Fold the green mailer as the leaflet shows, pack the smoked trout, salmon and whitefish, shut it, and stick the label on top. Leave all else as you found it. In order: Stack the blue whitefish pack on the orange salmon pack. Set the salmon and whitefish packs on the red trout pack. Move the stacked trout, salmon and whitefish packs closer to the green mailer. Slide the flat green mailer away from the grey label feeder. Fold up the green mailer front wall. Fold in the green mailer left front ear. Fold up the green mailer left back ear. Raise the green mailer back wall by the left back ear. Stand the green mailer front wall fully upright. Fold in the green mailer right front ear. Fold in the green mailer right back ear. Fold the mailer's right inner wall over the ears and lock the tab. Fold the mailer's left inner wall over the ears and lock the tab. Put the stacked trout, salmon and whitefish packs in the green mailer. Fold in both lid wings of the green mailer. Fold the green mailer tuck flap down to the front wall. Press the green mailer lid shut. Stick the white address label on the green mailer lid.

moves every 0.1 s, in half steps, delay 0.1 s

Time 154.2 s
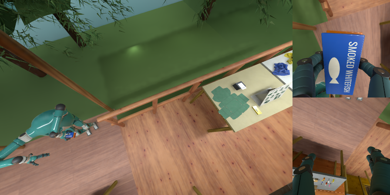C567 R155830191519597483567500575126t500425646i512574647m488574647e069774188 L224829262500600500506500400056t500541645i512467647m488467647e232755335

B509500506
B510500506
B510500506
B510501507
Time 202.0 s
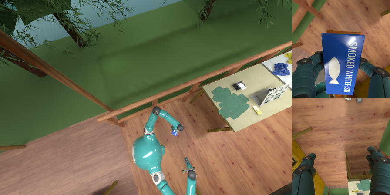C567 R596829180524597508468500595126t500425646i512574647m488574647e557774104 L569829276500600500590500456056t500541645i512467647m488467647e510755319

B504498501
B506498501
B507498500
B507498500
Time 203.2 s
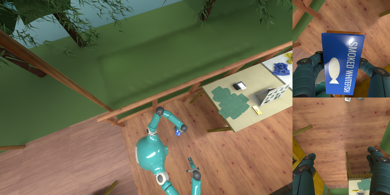C567 R607829179524597509467500595126t500425646i512574647m488574647e568774103 L579829275500600500590500456056t500541645i512467647m488467647e520755318

B508497501
B507497501
B506498501
B505499500
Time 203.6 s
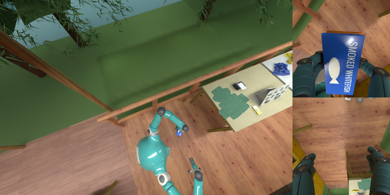C567 R611830179524597509467500594126t500425646i512574647m488574647e572774103 L582829274500600500590500457056t500541645i512467647m488467647e523755317

B504499500
hold
hold
B501500500
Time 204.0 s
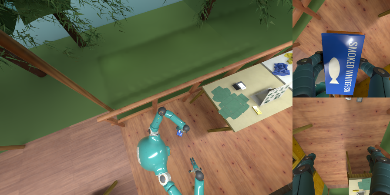C567 R612830179524597509467500594126t500425646i512574647m488574647e573774103 L584829274500600500590500457056t500541645i512467647m488467647e524755317

B502499500
B504499501
B505498501
B506498501
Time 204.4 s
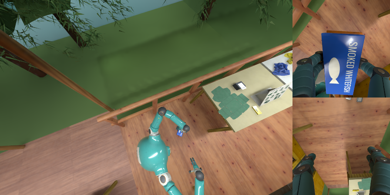C567 R614830179524597509467500594126t500425646i512574647m488574647e575774103 L585829274500600500590500457056t500541645i512467647m488467647e525755317

B507498500
B509497501
B509497501
B510497501
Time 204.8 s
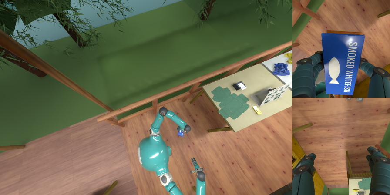C567 R617830179524597509467500594126t500425646i512574647m488574647e578774102 L588829274500600500590500457056t500541645i512467647m488467647e528755316

B510497501
B510497501
B509497501
B509497501
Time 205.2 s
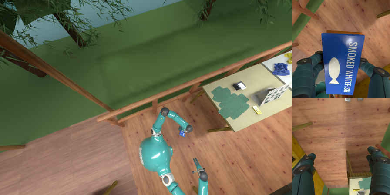C567 R622830178524597509467500594126t500425646i512574647m488574647e583774102 L593829274500600500590500457056t500541645i512467647m488467647e532755316

B509497501
B508497501
B507498501
B506498500
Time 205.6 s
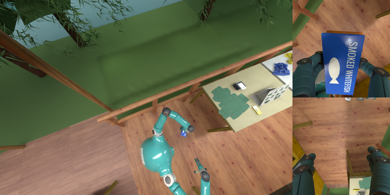C567 R626830178524597509466500594126t500425646i512574647m488574647e587774102 L596829273500600500590500457056t500541645i512467647m488467647e536755315

B505499500
B504499500
hold
hold
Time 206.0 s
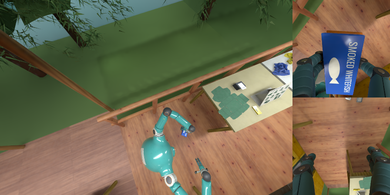C567 R627830178524597509466500594126t500425646i512574647m488574647e589774101 L598829273500600500590500457056t500541645i512467647m488467647e537755315

B501500500
B502499501
B504498501
B506498501
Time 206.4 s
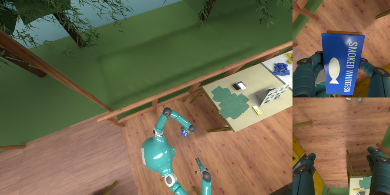C567 R628829178524597509466500594126t500425646i512574647m488574647e590774101 L598829273500600500591500458056t500541645i512467647m488467647e538755315

B507498500
B508498500
B508497501
B509497501
